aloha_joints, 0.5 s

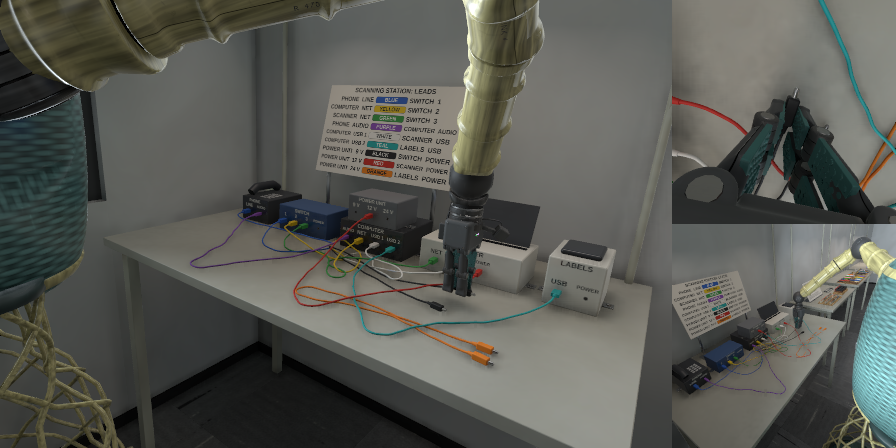R joints 117 48 26 94 -69 -48 116, 750 -455 826, 1 0 -100, -100 -3 -1, 11. Torso joints 683. Base. Camera -68 -806 1188, 73 62 -27, 66 -75 4
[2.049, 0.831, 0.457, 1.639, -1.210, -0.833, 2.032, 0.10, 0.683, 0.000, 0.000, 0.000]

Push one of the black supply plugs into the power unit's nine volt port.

[2.062, 0.832, 0.454, 1.643, -1.207, -0.841, 2.030, 0.00, 0.683, 0.000, 0.000, 0.000]
